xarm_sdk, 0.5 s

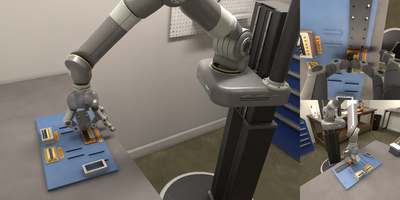R 635 85 924, 3 0 -100, -95 -30 -3, 0, tips 0 -12 158, 30 94 176, 0 9 160, -30 103 173. Base. Camera 514 966 1566, -13 -85 -51, -99 12 4
arm.set_servo_cartesian([635.3, 84.9, 923.8, -178.1, -0.5, -72.5])
arm.set_gripper_position(0)
arm.move_thumb(0.0, -12.0, 157.9)
arm.move_index(30.3, 94.1, 176.0)
arm.move_middle(0.0, 8.7, 159.9)
arm.move_ring(-30.3, 103.2, 173.3)
base.move(0.0, 0.0, 0.0)

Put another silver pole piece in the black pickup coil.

arm.set_servo_cartesian([636.4, 85.0, 906.4, -184.1, -0.3, -72.5])
arm.move_thumb(0.0, 3.0, 147.9)
arm.move_index(30.3, 94.2, 175.9)
arm.move_middle(0.0, -15.3, 142.9)
arm.move_ring(-30.3, 108.1, 169.9)
base.move(0.1, 0.0, 0.0)
